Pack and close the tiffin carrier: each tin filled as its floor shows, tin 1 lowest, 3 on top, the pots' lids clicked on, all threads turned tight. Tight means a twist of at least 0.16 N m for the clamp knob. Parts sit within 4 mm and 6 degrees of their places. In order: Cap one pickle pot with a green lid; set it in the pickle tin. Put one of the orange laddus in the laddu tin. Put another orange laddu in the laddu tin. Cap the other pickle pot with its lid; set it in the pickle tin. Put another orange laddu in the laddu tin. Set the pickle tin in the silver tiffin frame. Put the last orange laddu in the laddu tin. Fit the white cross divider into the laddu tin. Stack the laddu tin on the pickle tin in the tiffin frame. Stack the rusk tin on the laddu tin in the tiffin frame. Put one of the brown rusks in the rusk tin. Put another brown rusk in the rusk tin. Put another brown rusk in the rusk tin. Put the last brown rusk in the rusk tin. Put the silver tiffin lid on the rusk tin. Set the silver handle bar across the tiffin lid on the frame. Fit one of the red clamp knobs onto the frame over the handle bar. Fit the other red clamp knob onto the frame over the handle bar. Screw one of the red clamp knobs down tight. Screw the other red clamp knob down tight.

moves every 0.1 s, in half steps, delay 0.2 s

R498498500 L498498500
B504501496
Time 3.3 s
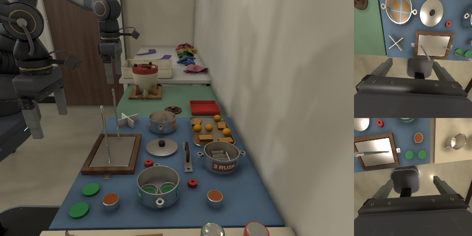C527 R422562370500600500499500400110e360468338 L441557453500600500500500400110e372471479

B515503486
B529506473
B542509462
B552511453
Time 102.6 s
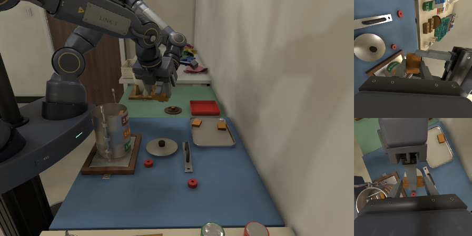C527 R484563427514590542595500470057e423484350 L484565425477562425481422441036e440484499

hold
hold
hold
hold
L496498499500500500507
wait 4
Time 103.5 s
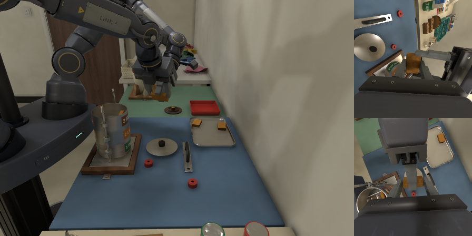C527 R484563427514590542595500470056e423484351 L484565425477562425482421441039e440484499

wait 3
L500492506
L506484517
R493498498498504501500 L510476532502498499500
R486498496496510501500 L516476543504494501500
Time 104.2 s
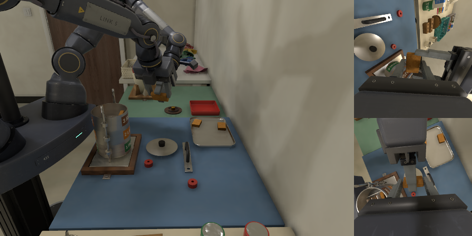C527 R484563427514590542595500470056e423484351 L484564426477562425482421441043e439484499

R475498495492518502500 L524492547510484505500
R467498494487524506500 L532516548518472509500
R455500491485534511500 L542544552527458512500
R441500487482542514500 L551564561535446516500
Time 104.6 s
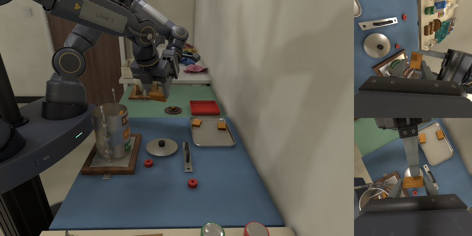C527 R481563426516592537592500461056e419480354 L488562436481565427489424436043e436482499

R426502486479552519500 L558578569540436519500
R415502485478558522500 L564584576542430520500
R410504487479560526500 L563584578543428522500
R408506488479560528500 L561584579545430521500
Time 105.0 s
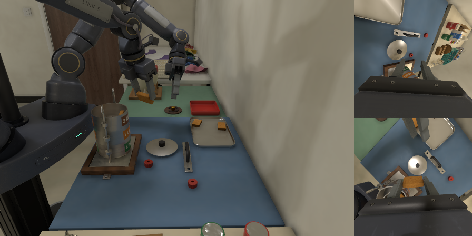C527 R468564424513597518574503433056e409472363 L500576449499581442527444422043e440482496

R412508488482560529500 L561582579544430519500
R419508490486554528500 L556576575542434518500
R429508494491546524500 L546566565537442517500
R437508495492540521500 L539556557532450515500
